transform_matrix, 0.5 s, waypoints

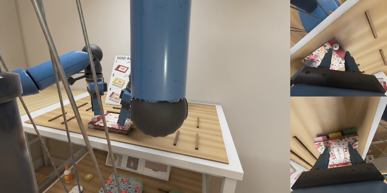R 335 -33 44, 0 34 -94, -100 1 0, 60. L 322 88 69, 0 0 -100, 72 70 1, 40. Base. Camera -222 -291 316, 92 29 -28, 30 -95 1
right matrix: -0.006 -1.000 0.005 0.335 -0.940 0.008 0.341 -0.033 -0.341 -0.002 -0.940 0.044; gripper: 0.060
left matrix: -0.696 0.718 0.005 0.322 0.718 0.696 0.003 0.088 -0.001 0.006 -1.000 0.069; gripper: 0.040
base: 0.000 0.000 0.000

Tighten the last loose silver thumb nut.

right matrix: -0.007 -1.000 0.004 0.335 -0.941 0.008 0.339 -0.033 -0.339 -0.002 -0.941 0.042
left matrix: -0.997 -0.074 0.001 0.336 -0.074 0.997 0.005 0.088 -0.001 0.005 -1.000 0.071
